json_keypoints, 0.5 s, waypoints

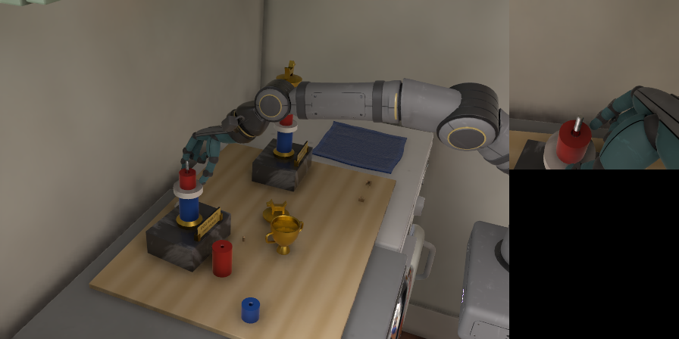R 701 184 178, 21 44 -87, 91 -42 0, 28, tips 12 11 105, 13 68 105, 5 36 62. Base. Camera 281 936 702, 31 -80 -52, -92 -39 4
{"arm": {"points": [676.2, 131.5, 283.2, 679.3, 194.3, 178.2, 723.2, 173.8, 178.4], "thumb": [12.2, 11.0, 104.6], "index": [12.6, 67.9, 105.2], "middle": [5.2, 36.2, 61.5]}, "base": [0.0, 0.0, 0.000]}

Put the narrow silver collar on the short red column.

{"arm": {"points": [707.6, 51.0, 231.4, 711.7, 111.8, 125.3, 754.7, 89.8, 125.3], "thumb": [12.3, 11.4, 104.6], "index": [12.7, 67.7, 105.2], "middle": [5.2, 36.3, 61.8]}, "base": [0.0, -0.1, 0.000]}
